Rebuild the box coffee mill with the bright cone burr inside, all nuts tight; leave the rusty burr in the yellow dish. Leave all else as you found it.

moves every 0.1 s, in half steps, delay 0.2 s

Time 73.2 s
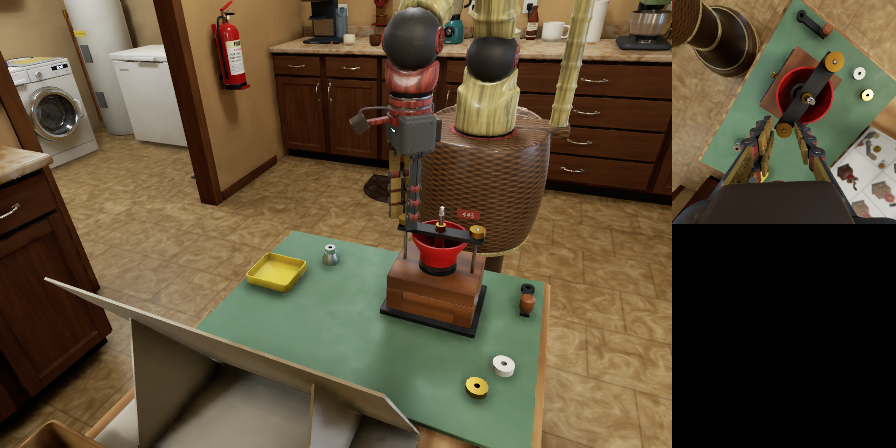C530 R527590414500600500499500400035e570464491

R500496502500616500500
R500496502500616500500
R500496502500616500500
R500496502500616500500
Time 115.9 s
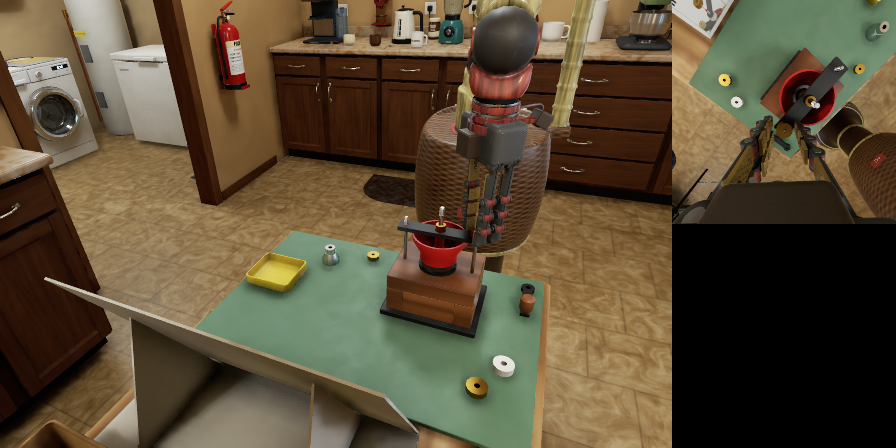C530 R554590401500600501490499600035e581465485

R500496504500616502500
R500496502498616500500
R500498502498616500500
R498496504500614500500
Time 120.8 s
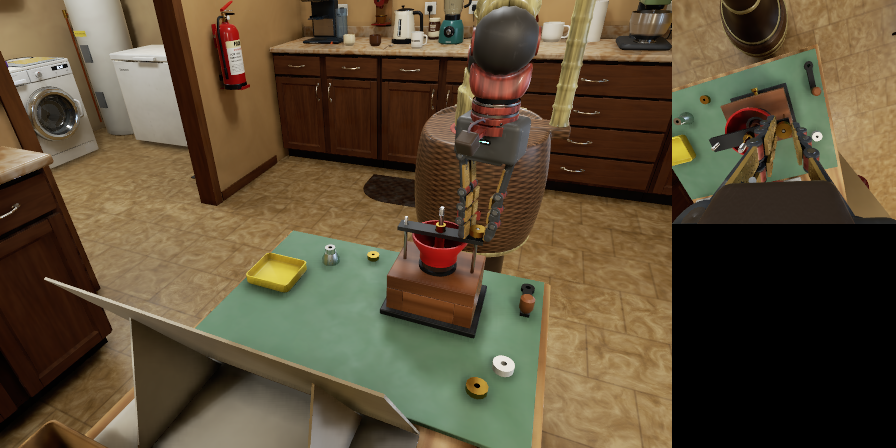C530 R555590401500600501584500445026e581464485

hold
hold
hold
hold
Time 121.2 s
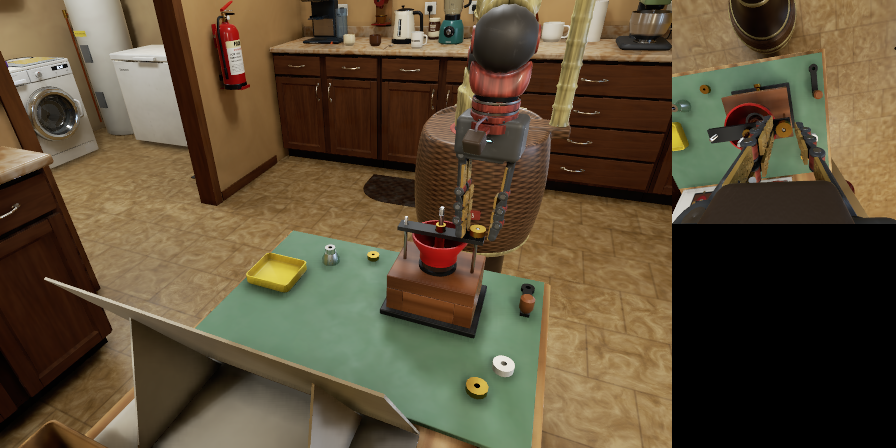C530 R554590401500600500585500447035e581464486

hold
R500496504500546500500
R500496504500592500500
R500498504500614500500
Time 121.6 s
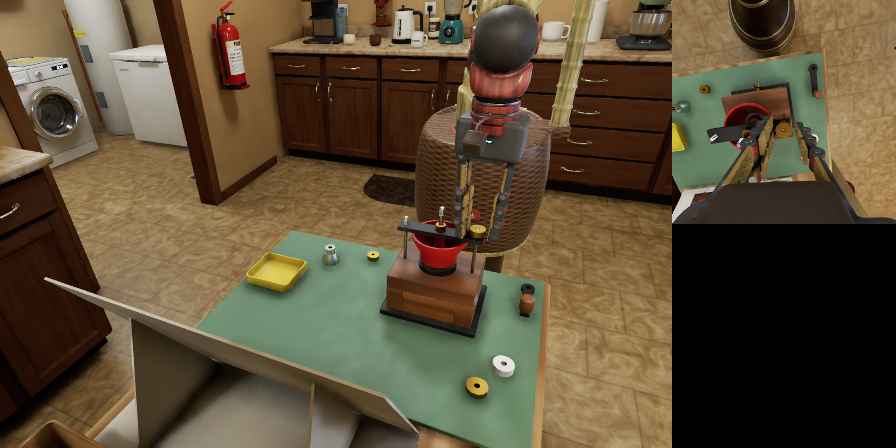C530 R554590401500600500579500438035e581464485

R498498502500616500500
R498496502500616500500
R498496502500616500500
R498496504500616500500
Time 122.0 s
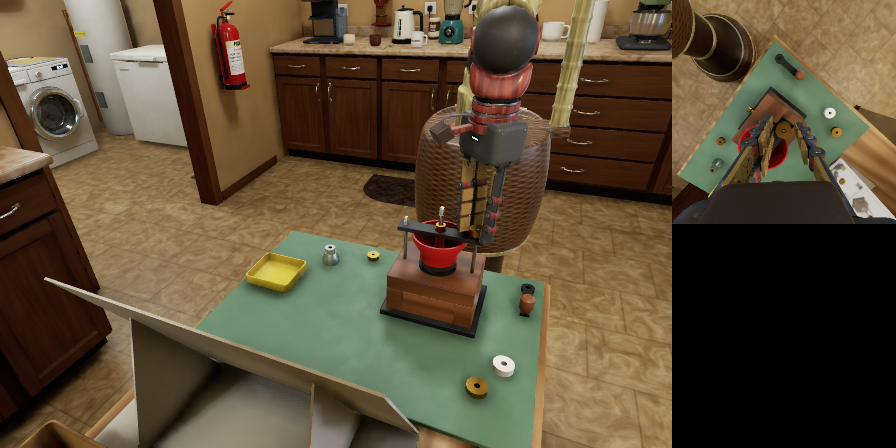C530 R554590401500600500508500400035e581464485

R500496504500616500500
R500496504500618500500
R500498502500618502500
R498498502500616502500
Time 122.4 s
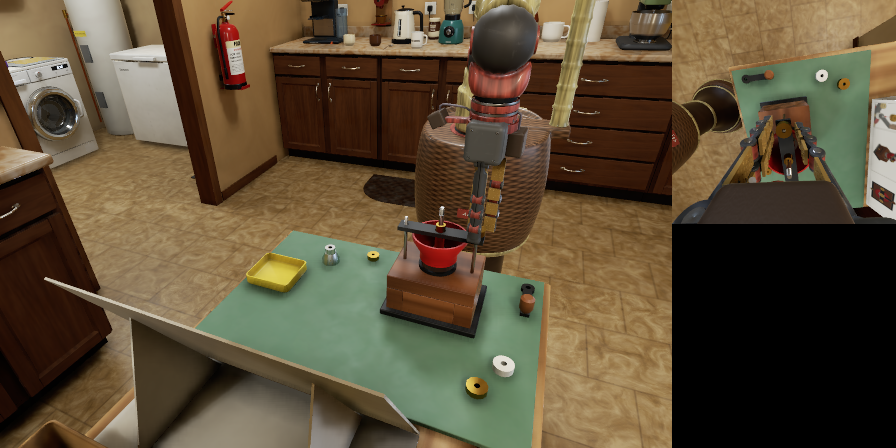C530 R555590401501600500432501427035e581464486

R498496502500616500500
R498496504500616500500
R498496504500616500500
R500498504500616500500
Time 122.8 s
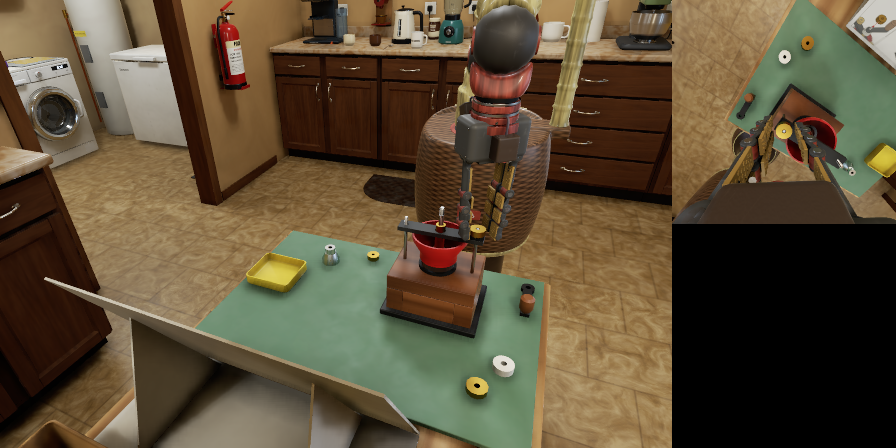C530 R554590401500600500400500501035e581464485

R500496502500616500500
R500496502500616500500
R498496502500618500500
R498498504500618502500
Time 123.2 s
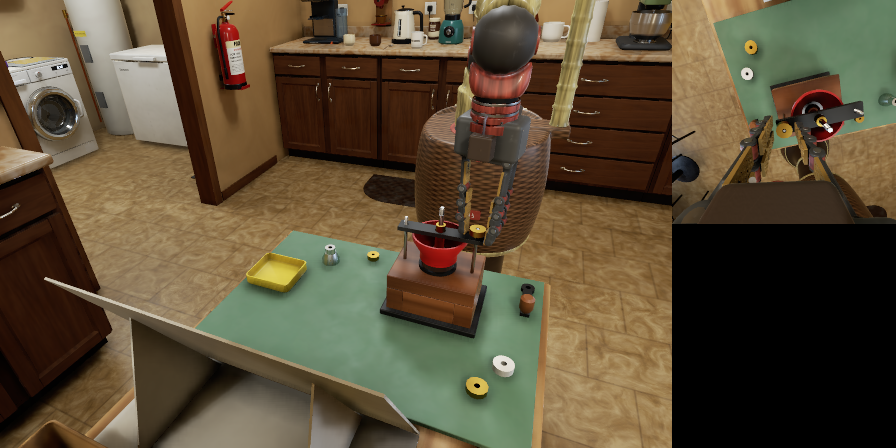C530 R555590401500600501433500575035e581464485

R498498504500616502500
R500496504500616500500
R500496504498616500500
R498496502500616500500
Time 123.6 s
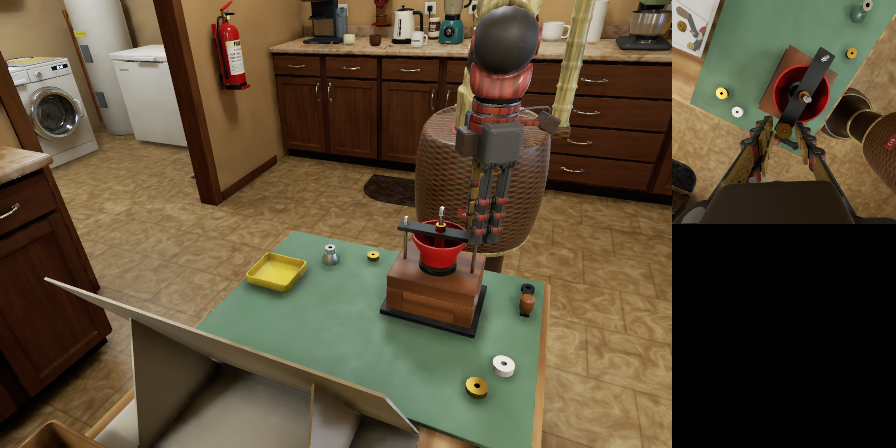C530 R555590401500600501521499598035e581464485

R500496504500616500500
R500498502500616500500
R500498504500614502500
R498496502500602502500
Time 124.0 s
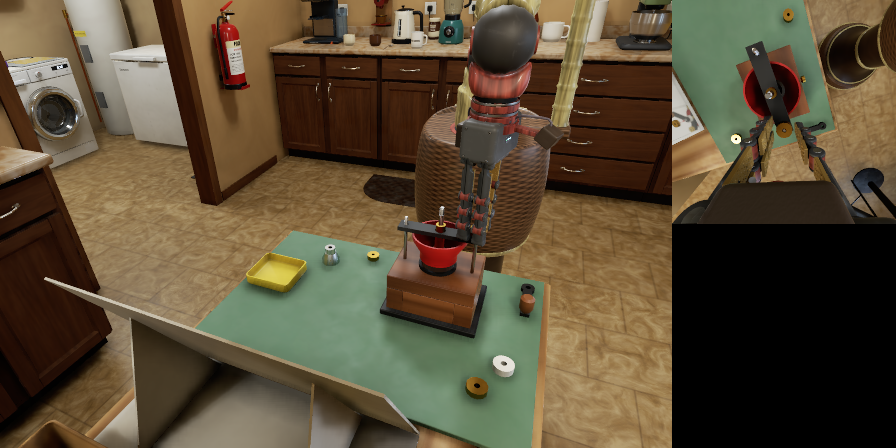C530 R555590401501600501581499559035e581464485

R498496502500584500485
R500496504500560500500
R500498504500538500500
R500496504498518500500
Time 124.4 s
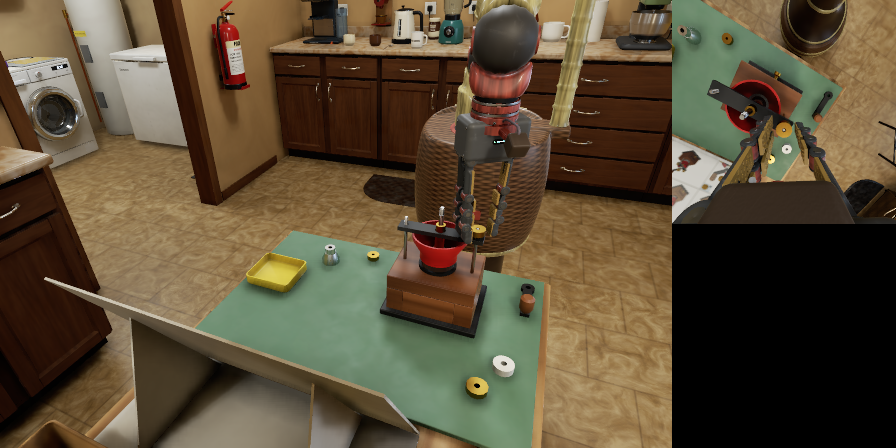C530 R554590401501600501600499502035e581464485

Re498500486
R500496504500500500500
hold
R500496504500500500494
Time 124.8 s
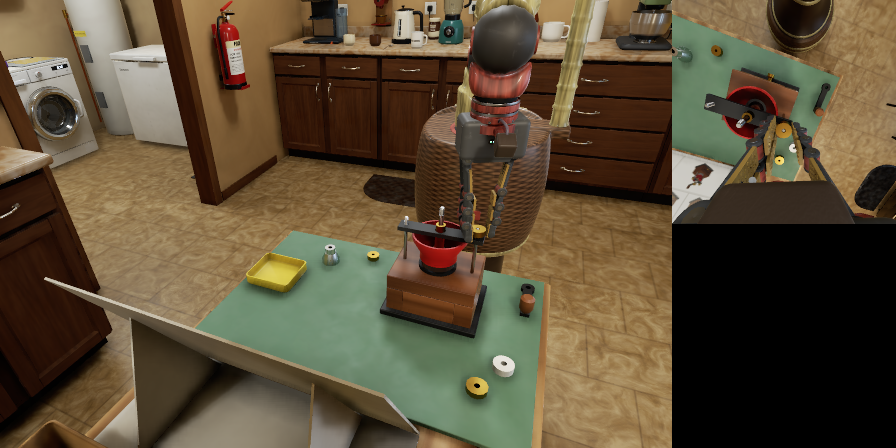C530 R555590401500600500600500493024e581464485

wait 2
R498496504500454500500
R498496504500408500500
R498496504500384500500
R498496504500384500500
